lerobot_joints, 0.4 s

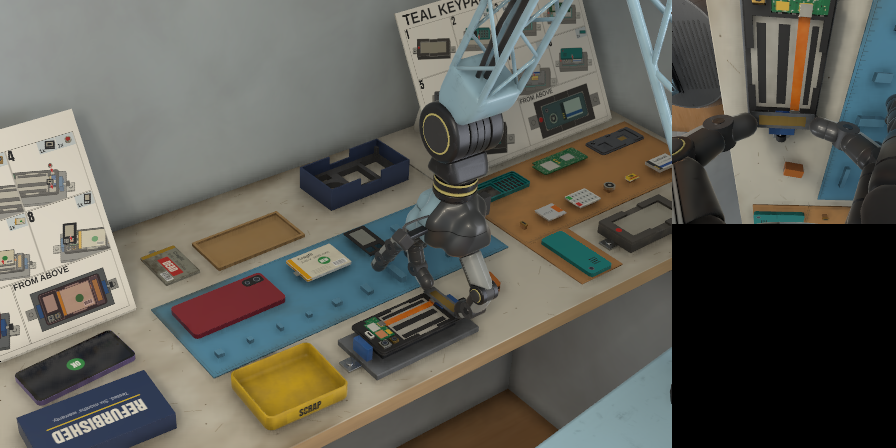R joints 0 24 -4 133 5 23 -2, 525 -28 897, 1 1 -100, 99 -10 1, 55, tips 0 -40 163, 30 112 167, 0 38 165, -30 111 168. Torso joints 497. Camera -302 940 1872, 61 -56 -56, -67 -74 1
{"j1.pos": 0.3, "j2.pos": 23.6, "j3.pos": -3.8, "j4.pos": 132.7, "j5.pos": 4.9, "j6.pos": 23.3, "j7.pos": -2.4, "grip.pos": 36, "thumb_x.pos": 0.0, "thumb_y.pos": -40.4, "thumb_z.pos": 162.6, "index_x.pos": 30.3, "index_y.pos": 111.8, "index_z.pos": 167.1, "middle_x.pos": 0.0, "middle_y.pos": 37.7, "middle_z.pos": 164.8, "ring_x.pos": -30.3, "ring_y.pos": 110.9, "ring_z.pos": 167.6, "t1.pos": 497.4}

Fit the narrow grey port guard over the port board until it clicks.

{"j1.pos": 0.2, "j2.pos": 23.2, "j3.pos": -3.9, "j4.pos": 132.8, "j5.pos": 4.8, "j6.pos": 23.7, "j7.pos": -2.3, "grip.pos": 26, "thumb_x.pos": 0.0, "thumb_y.pos": -38.1, "thumb_z.pos": 162.9, "index_x.pos": 30.3, "index_y.pos": 111.5, "index_z.pos": 167.3, "middle_x.pos": 0.0, "middle_y.pos": 34.8, "middle_z.pos": 165.5, "ring_x.pos": -30.3, "ring_y.pos": 111.6, "ring_z.pos": 167.1, "t1.pos": 496.4}
